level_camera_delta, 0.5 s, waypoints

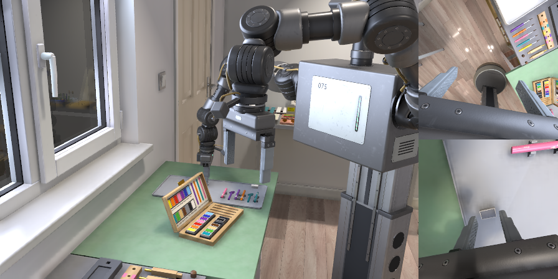R 1 713 1765, 0 100 0, -12 0 -99, 41. L 81 298 796, 0 100 0, -53 0 85, 110. Base. Camera 756, 1 29 96, 100 -2 0

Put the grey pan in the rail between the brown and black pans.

R500519501 L500500500 B500500500
